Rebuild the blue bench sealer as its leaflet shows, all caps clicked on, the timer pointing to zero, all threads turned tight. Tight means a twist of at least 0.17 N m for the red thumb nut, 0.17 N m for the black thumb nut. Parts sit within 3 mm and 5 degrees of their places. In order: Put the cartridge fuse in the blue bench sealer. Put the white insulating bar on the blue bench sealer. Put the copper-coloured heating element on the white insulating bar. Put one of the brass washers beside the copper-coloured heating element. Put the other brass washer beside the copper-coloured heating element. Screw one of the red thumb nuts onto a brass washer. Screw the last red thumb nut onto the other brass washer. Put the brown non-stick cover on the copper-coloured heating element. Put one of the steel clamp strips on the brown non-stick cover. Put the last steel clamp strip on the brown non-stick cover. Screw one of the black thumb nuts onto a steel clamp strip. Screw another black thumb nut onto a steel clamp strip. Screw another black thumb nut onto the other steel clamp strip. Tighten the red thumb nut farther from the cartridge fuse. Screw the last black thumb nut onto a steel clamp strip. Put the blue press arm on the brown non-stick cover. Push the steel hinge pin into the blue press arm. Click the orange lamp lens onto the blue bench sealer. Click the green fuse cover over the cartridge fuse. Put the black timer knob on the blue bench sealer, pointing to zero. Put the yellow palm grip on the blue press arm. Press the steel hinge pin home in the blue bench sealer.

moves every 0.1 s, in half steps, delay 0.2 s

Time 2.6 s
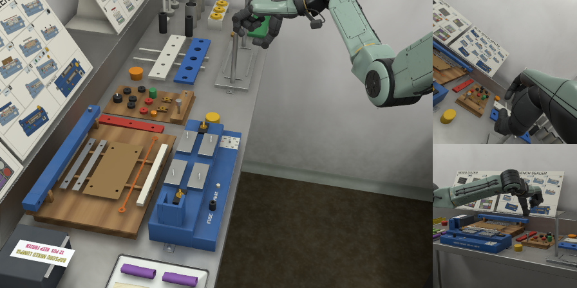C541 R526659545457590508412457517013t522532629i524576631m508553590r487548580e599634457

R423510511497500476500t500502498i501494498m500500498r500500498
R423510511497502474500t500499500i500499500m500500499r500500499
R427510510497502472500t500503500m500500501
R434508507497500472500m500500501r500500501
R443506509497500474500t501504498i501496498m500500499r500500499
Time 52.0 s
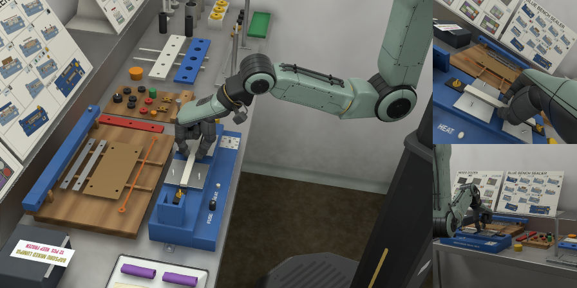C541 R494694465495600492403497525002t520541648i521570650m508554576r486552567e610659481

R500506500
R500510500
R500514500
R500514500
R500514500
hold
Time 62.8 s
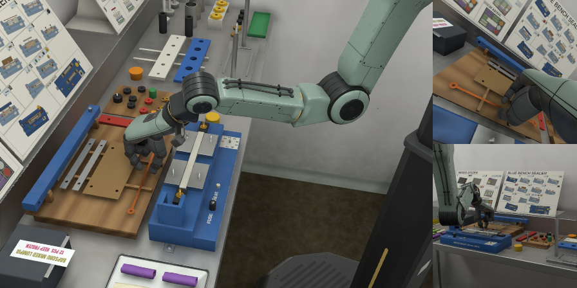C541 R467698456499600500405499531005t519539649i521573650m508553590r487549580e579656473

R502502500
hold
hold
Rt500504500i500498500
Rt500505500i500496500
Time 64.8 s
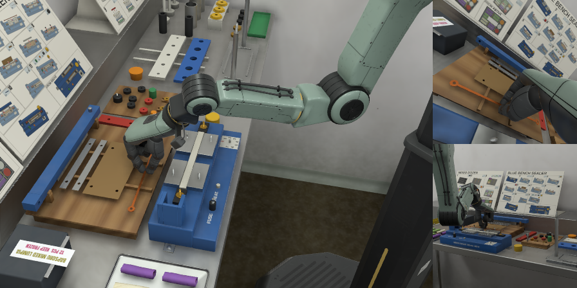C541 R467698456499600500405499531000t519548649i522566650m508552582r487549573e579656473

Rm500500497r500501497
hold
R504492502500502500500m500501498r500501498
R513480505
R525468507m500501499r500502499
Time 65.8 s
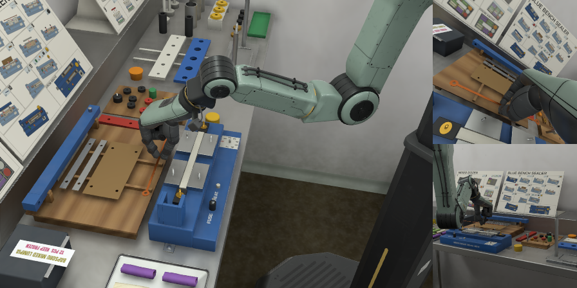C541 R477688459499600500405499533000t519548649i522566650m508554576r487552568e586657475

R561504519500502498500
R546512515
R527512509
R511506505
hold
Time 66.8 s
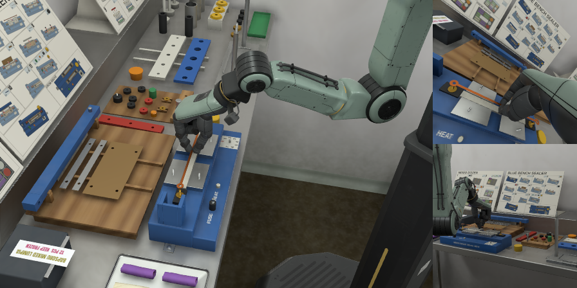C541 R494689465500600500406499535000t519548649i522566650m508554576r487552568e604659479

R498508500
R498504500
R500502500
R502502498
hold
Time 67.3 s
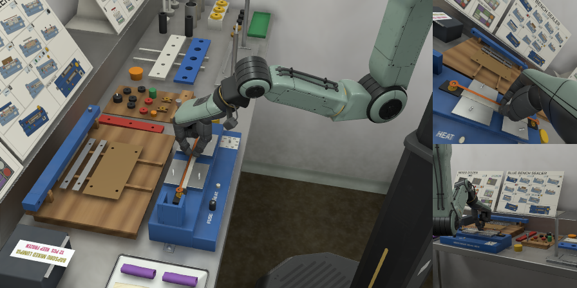C541 R494692464500600500407499536000t519548649i522566650m508554576r487552568e604659479

R502502500
hold
R502500502
R502500502
R500500502
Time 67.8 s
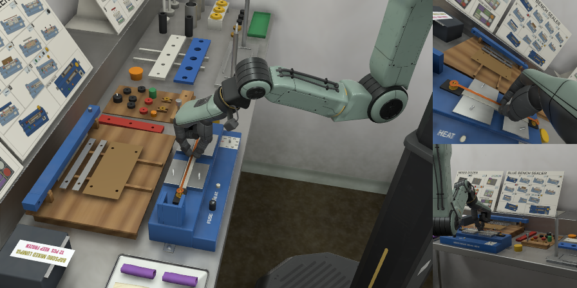C541 R495692464500600500407499536000t519548649i522566650m508554576r487552568e604659480

R498500502
R498502502
R498502500
R498502498
R500506498
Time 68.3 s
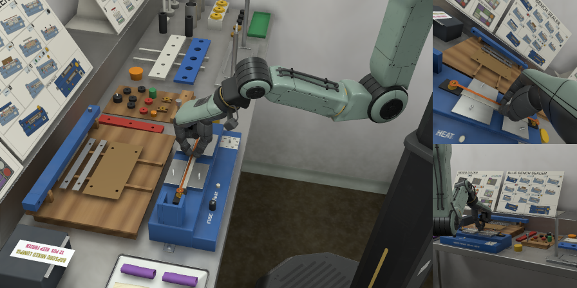C541 R495692465500600500407500536000t519548649i522566650m508554576r487552568e604659480

R502510500t503513496i502486495
hold
hold
Rt503510497i502490497
R500502500t501503499i501497499
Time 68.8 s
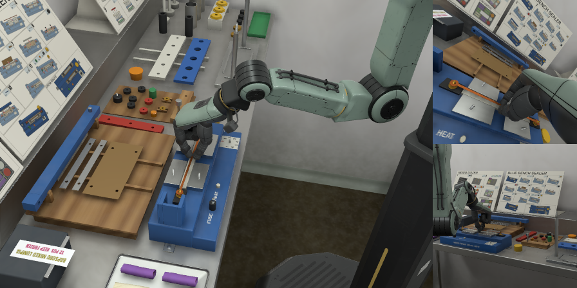C541 R495694464499600500407499536000t519547649i522566650m508554576r487552568e605659480

Rt499500500i500501500
Rt500499500
hold
Rt500500499i499502500
R500502500t500498500i499504500
Rt500494499i499508500m500499503r500498503
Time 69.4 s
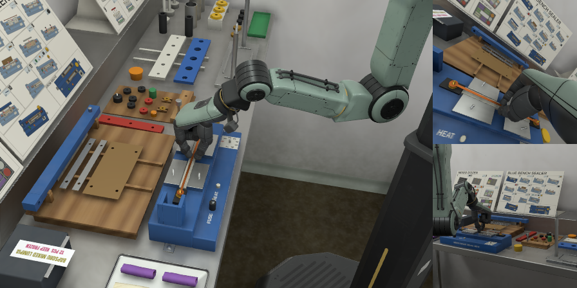C541 R495694464499600500407499536000t519545649i522566650m508554576r487552568e605659480

Ri499509500m500497505r500497507
Rt501496500i499508500m500499508r500497508
R500498500t501499500i500501500m500500505r500498507
R500486500i500498501m500500503r500499505
R500474502t500501500m500500503
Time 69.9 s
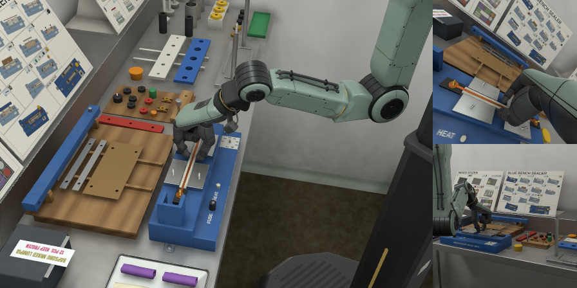C541 R495694464500600500407500536005t519539648i521575650m508551581r487549574e605659480

R503470508i500498500r500500502
R505474511m500500503
R503484510m500500503
hold
Rm499501502
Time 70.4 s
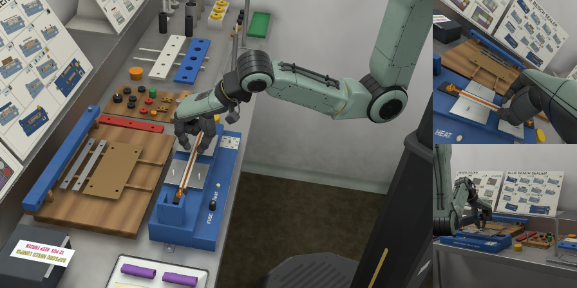C541 R495688466499600500407499535004t519540648i521573650m508552586r487548579e604659480

hold
hold
Rt500494502i499508502
Rt499479503i498524503
Rt500461502i498541501
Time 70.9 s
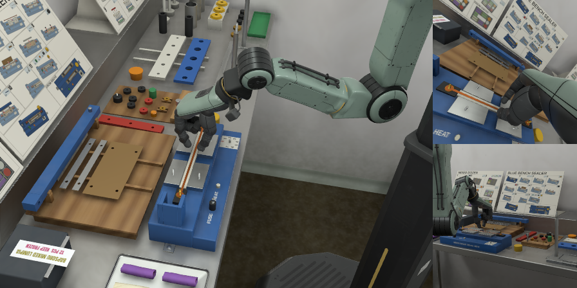C541 R495687466500600500407500536004t519540649i521573650m508552589r487548579e604659480

Rt500457498i499542497
Rt501467496i501528495
Ri501513497
hold
hold
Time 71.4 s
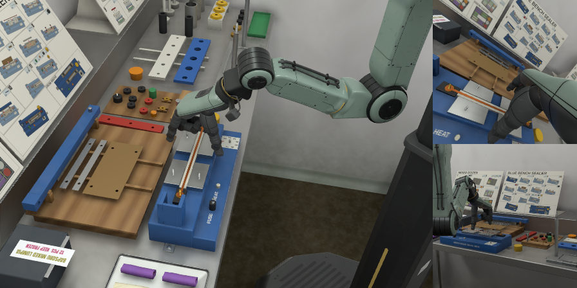C541 R495687466500600500407499536078t519490648i520623649m507553590r487548579e604659480

R494498519500496500500t500503501i500498501
R488496540500490500500t500506501i500496501
R482496556500486500500t500510501i500492501
R478498569500484500500t500511500i500490500
R476498575500482500500t499511500i499490500
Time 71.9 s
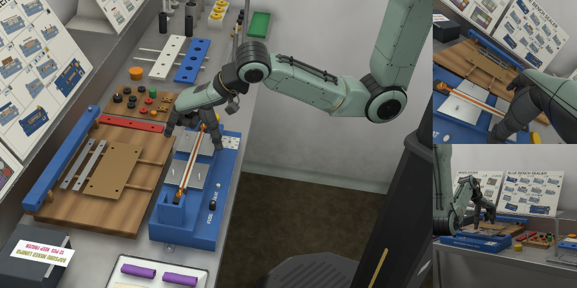C541 R494687470500600500405500532078t520490648i520622650m507553590r487548579e604659480

R477498577500482500500t499510500i499491500
R477500577500482500500t500510500i500490500
R477504577500482502500t500510496i500489494
R475504577502482502500t501511488i501489488
R477506577502480500500t502510484i502490484
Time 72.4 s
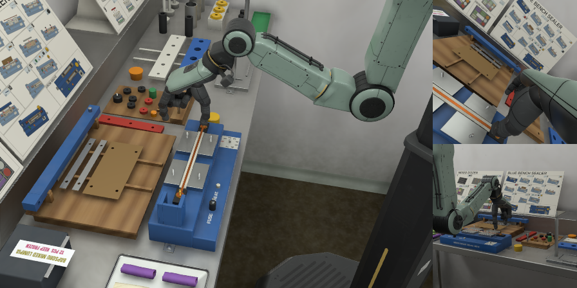C541 R488687491500600500401501515053t519507649i519606650m507553590r487548579e598659480

R477508577500480500500i502492486
R477510577500482500500t502506490i502491492
R477512577502482500500t501508495i501491497
R476514575502482500500t501510497i501494500
R476516575500482500500t500509499i501495500
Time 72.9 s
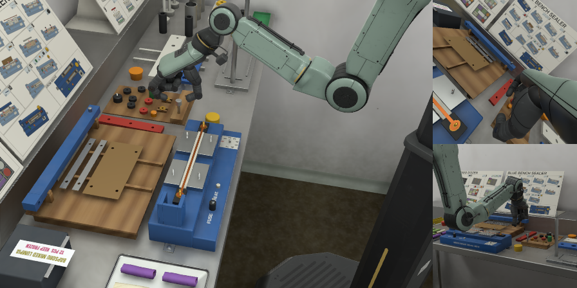C541 R481689515500600500400500494028t522523630i522586631m507553590r487548579e587657487

R476518575500482502500i501495500
R478522573500482502500t500501500i500496500
R478528571500482500500t500499500
R480532569502482500500t500501500
R481534565502482500500t500499500i500499500
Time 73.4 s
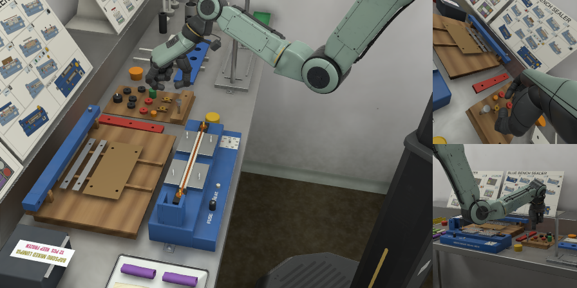C541 R475695535500600499403500476014t522532629i523578631m507552589r487548579e575653499

R486534550500486500500t500502499i501496498m500500499r500500499
R488528534500490502500t500502500i500500499m501500500r500500501
R496514517502494502500i500498499r500501500
R498502504i500502501m500500501r500500501
Ri500501501
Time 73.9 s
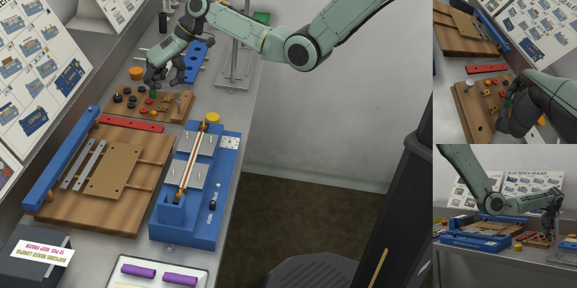C541 R471703549500600499407500464012t522533628i524576630m508552589r487548579e564645511

hold
R500502500
R503516494
R505530489
R505534487
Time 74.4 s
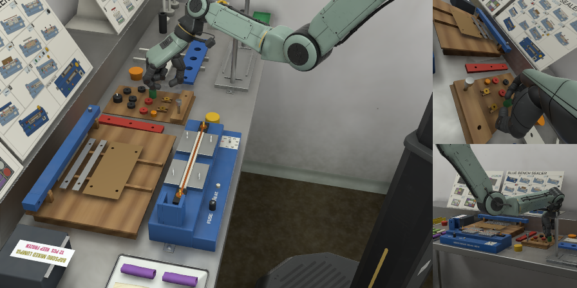C541 R471704549500600500407500463011t522535629i524578631m508552590r487548580e564645512

R503530492
R502526496
R502520500
hold
R502504500
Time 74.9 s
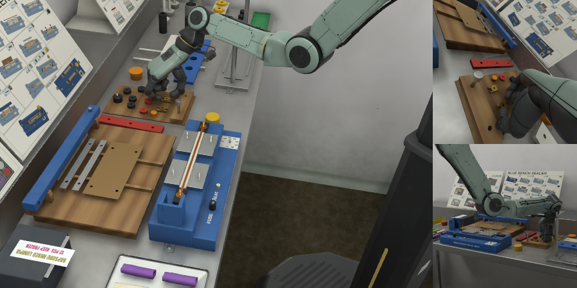C541 R471712547500600500407500463011t522535629i524578631m508552590r487548580e565646510

hold
hold
Rt500501500i500498500
Rt500505500i500495500
hold
R500502500i501495500
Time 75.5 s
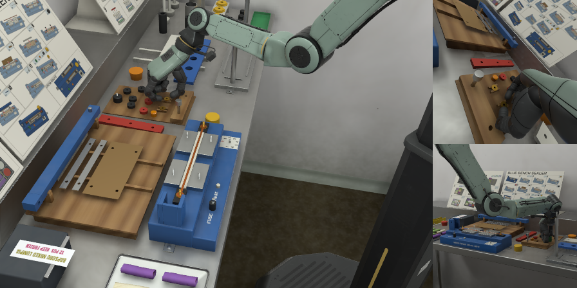C541 R471713547500600500407500463011t522535628i524577631m508552590r487548580e565646510

Ri500495500
R500504500i500495500
Rt500501500i500495500
Rt500502501i500498500
Rt500503501i500501500
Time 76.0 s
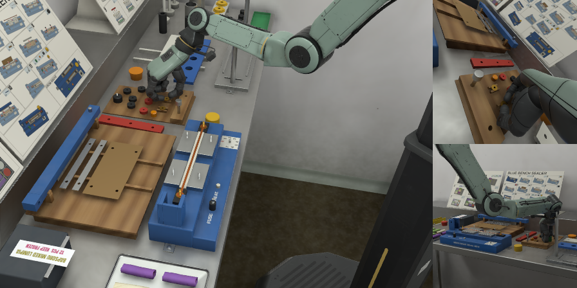C541 R471713547500600500407500463002t522540628i524570631m508552590r487548580e565646510

Rt500504501i500501500
Rt500504501
hold
Rt500499500i500497499m500500499r500500499
Rt501501498i501495497m500500496r500500497
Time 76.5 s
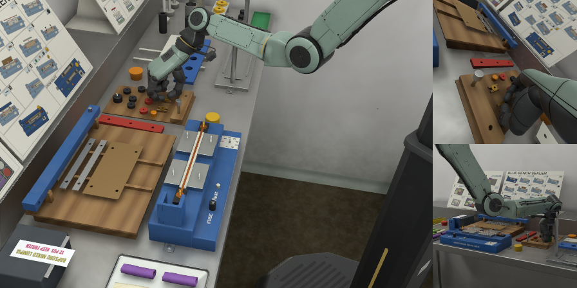C541 R471713547500600500407500463000t522544628i524570631m508552590r487548580e565646510

Rr500500496
Rt501503499i501495498m500500496r500500496
Rm500500496r500500496
Rt500500501i500499500m500500496r500500497
Rm500500496r500501497
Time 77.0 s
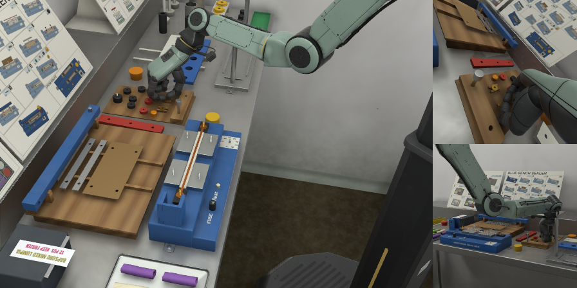C541 R471713547500600500407500463000t523545627i525567629m508552586r487548577e565646510

Rm500500498
Rt500500501
Rm500500501r500501500
hold
Rr500500501
Ri500499500
R500498500m500500499r500500499
R500494500t500501500i500498500
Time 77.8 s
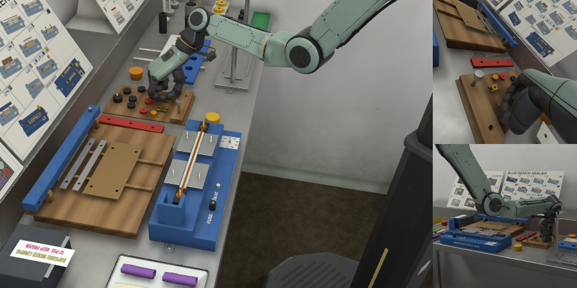C541 R472713547500600500407500463000t523547627i525565629m508553582r487550573e565646510

R500488500m500501498r500501498
R500484500
R500490500t500502499i500498499
Rm500500499r500500499
Rm500500499
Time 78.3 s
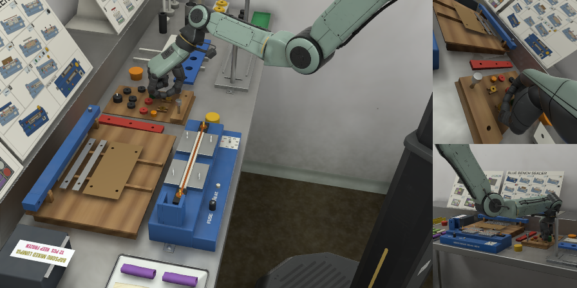C541 R472710547500600500407500463000t523547628i525564630m508553580r487550571e565646510

Rm500500499r500500499
Rm500500499
R500494504t500498500i500502500m500500502r500500502
R501490506500502500500t500492501i499509501m500501504r500499506
R501490508t499487503i498513501m500500506r500497508
R503490508t499489502i498511501r500498508
R503490508t500494500m500501504
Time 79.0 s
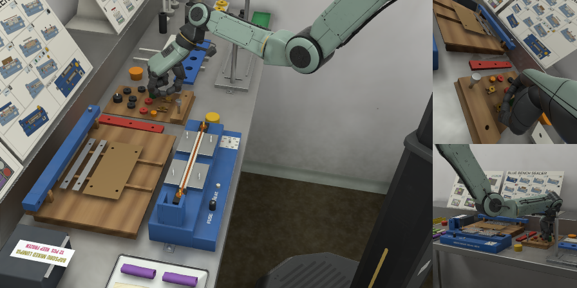C541 R472709548500600500407500463000t523545628i525566630m508554580r487550572e565646510

R501490506500502500500m500500503
R500494504i500501500
Rm500500502
Rm500500502
hold
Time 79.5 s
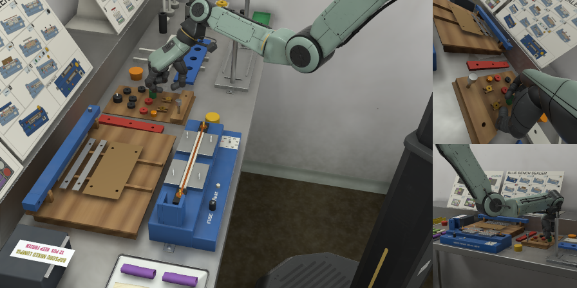C541 R472707549500600500406500465012t522535629i523578631m508554587r487548580e565646511

Rm500499501
Rm500499501
R500500498
R501510492
R503520488500502500500
R503522488
R503520492500502500500
R502518496
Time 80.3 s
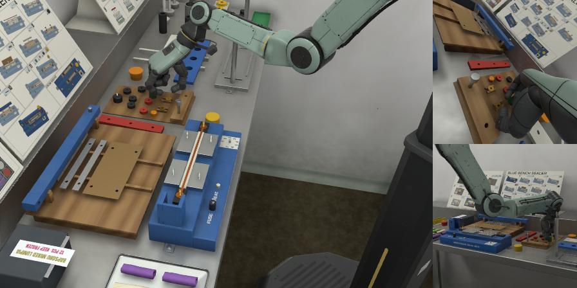C541 R472709548500600500406500465011t522535628i523578631m508553589r487548580e566646510

R500516500
hold
R502508500
hold
hold
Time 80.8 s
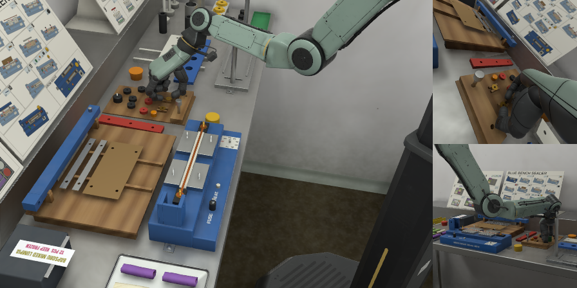C541 R472712547500600500406500466011t523535628i523578631m508553589r487548580e566647509

R502506500t499503501i500496500
R500504500t500504501i501495500
Ri501495500
Ri501495500
Rt500502500i500495500
R502502500i500495500
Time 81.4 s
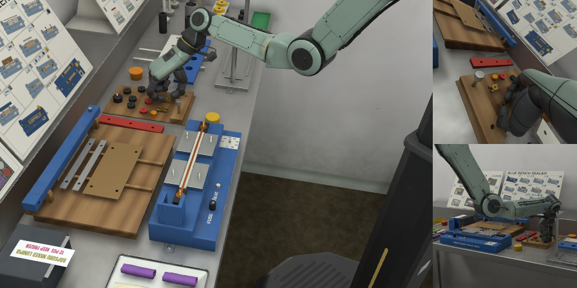C541 R472713547500600500406501466006t522538629i524573631m508553589r487548580e566647509

Rt500503500i500495500
Rt500499500i500499500
Rt501502498i501498498m500500499r500500499
Rt501504497i501497497m500500496r500500496
hold
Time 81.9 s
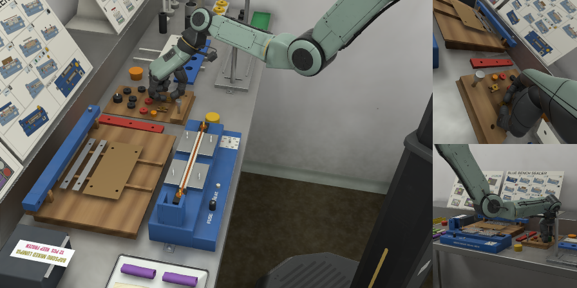C541 R473712547500600500406500466003t522539630i524569631m508553589r487548580e567647509

Ri501496499m500500496r500500496
Rm500500496r500500496
Rm500500496
Rm500500496r500500497
R500502500m500500496r500501497
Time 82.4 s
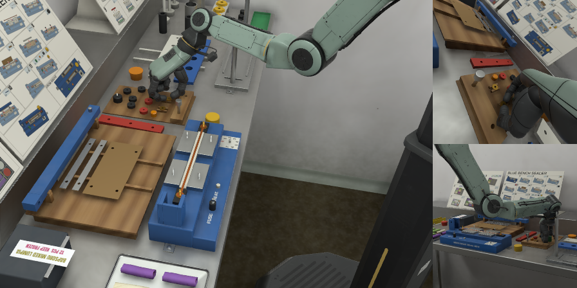C541 R473713547500600500406500466003t522539629i525569631m508553583r487548574e567647509

hold
R500500500
R500496500m500501499r500502499
R500494500
R500492500
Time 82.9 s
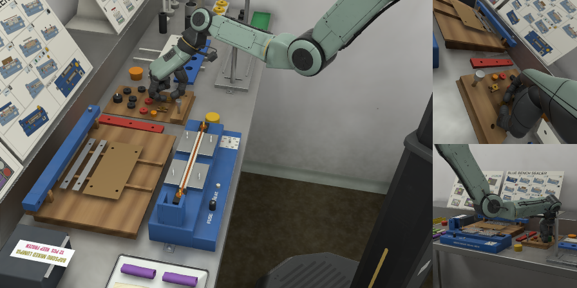C541 R473713547500600500406500466003t522539629i525569631m508553579r487549571e567647509

R500488500
R500488500
R500492500
hold
hold
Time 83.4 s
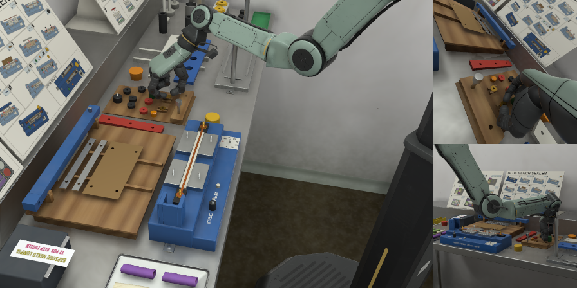C541 R473710547500600500406500466003t522539629i525569631m508554578r487551570e567647509

hold
R505486489
R511470477
R524458461t501504499i500495497r500500499
R532454446
R538456431
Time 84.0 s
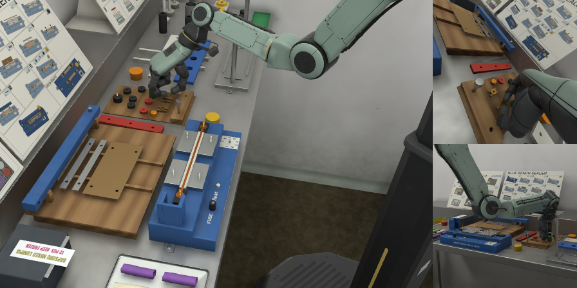C541 R473708545500600500406500466003t522539628i525569631m508554578r487551570e569649507

R543460421498502498500
R547468414
R548476412
R548484410
R548488412
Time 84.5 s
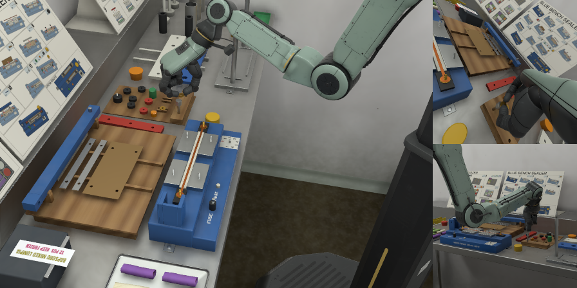C541 R484695525500600500406500467003t523538629i524568631m508554578r487551569e582655494

R547494416
R542498425
R533498440
R523498457498502500500
R512500479
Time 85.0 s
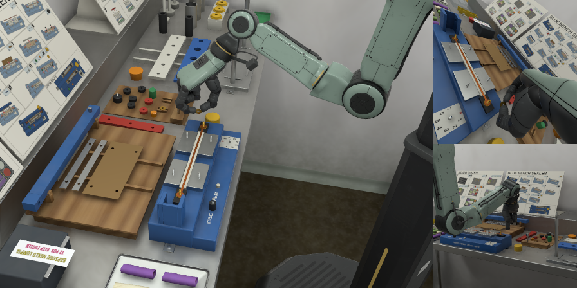C541 R497692502500600500406500467003t523538629i524568631m508554578r487551569e599659482

R503502494
Rt500505498i501497498
Rt500504499i501498499m500500501r500500502
Rm500499503r500499503
R498508500i500497499
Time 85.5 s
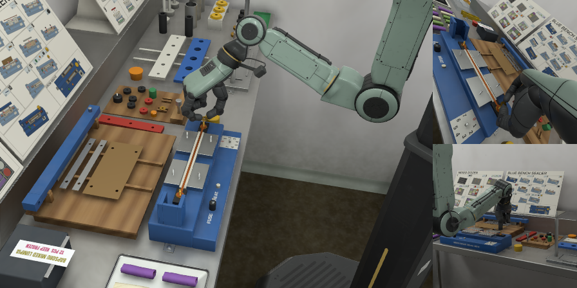C541 R500692496500600500405500468003t523538629i525568631m508554578r487551569e603659480

R496514502r500499502
R496512502
R496506500
hold
R500502498
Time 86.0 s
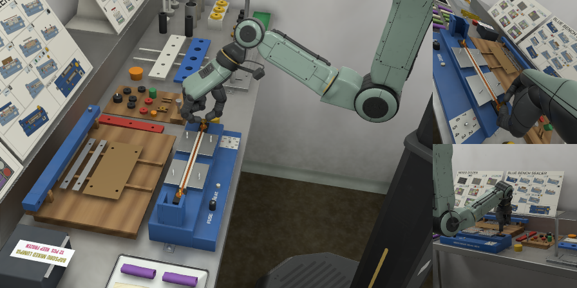C541 R499694496500600499405500468003t523539630i524569631m508553581r487550572e603659480

R502502498
R502502498
R502502500t500504498m500500501
R504502500
R502502502m500500499r500501499
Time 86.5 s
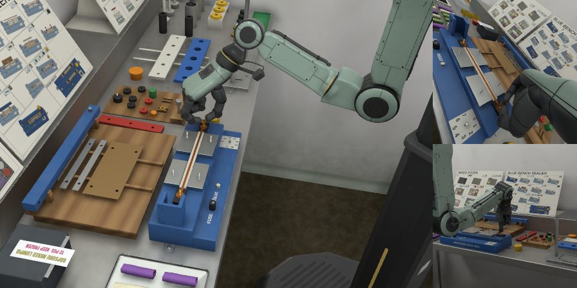C541 R499694496500600500405500468003t522539630i524568631m508553581r487550573e603659480

Ri501496498
R498502502t501503498i501497498m500500499r500500499
Rm500500501
R496500500r500499501
R498500498
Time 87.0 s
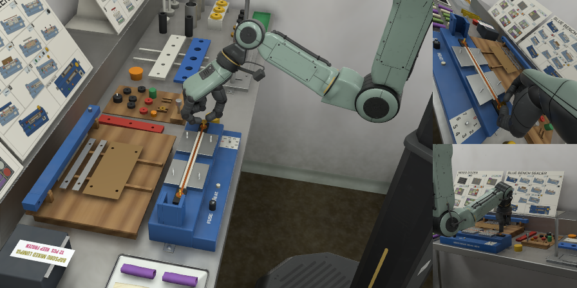C541 R500695496500600499405500468003t522539629i525568631m508553580r487550572e604659480

R500506498
R500510498
R500512500
R502512500
hold
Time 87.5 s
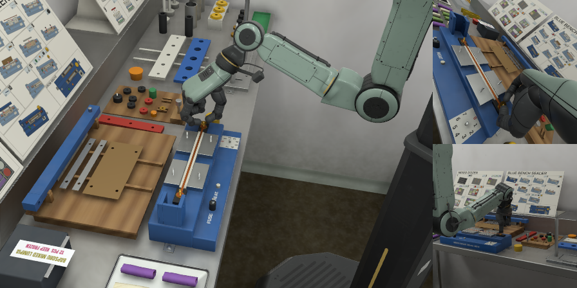C541 R499696496500600500405500468003t522538629i525568630m508553581r487549572e604659480

hold
hold
Rt500502499i500499499
Rt500499500i500499500
Ri500501500
hold
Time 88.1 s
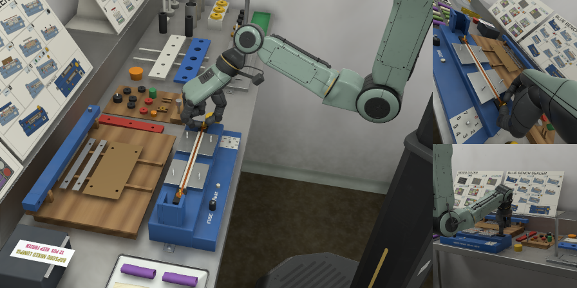C541 R499697496500600499405500468003t522538629i525568631m508553581r487549573e604659480

Rt500499500i500502500
Rt500496500i499507500m500500504r500499503
Rt500493500i498510500m500500506r500499505
Rt500495500m500500506r500499506
Rt500499500m500500504r500500504
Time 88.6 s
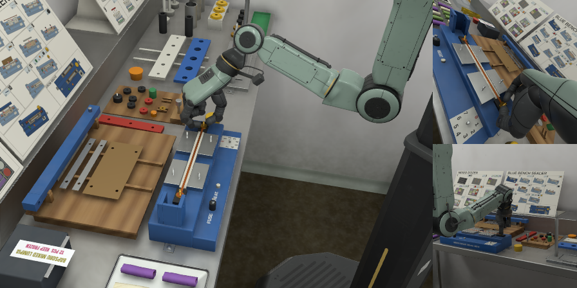C541 R499697496500600500405500468005t522537629i525570631m508553581r487549573e604659480

hold
R500494500m500500502
R500482500
R498472504
R495470511r500500501
